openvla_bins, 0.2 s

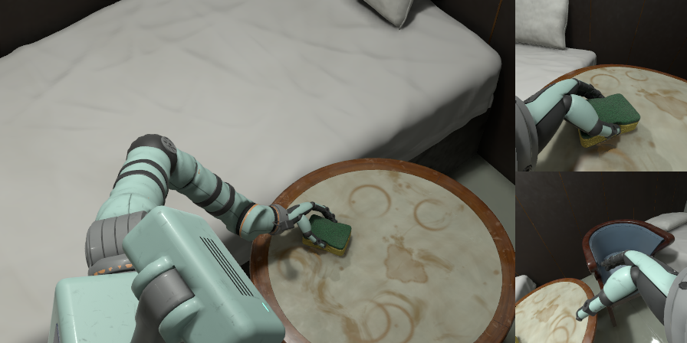R 258 307 1199, 13 -33 94, 99 12 -10, 81, tips 13 -10 103, 18 89 104, 3 90 105. L 151 132 1695, 73 61 30, -39 73 -56, 51, tips 14 -7 105, 18 -70 106, 4 -70 106. Camera 1982, -2 -61 -79

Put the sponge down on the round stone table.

128 128 128 128 128 128 255 128 128 128 128 128 128 128 128 128 133 107 130 128 128 128 113 128 128 128 128 128 128 128 128 128
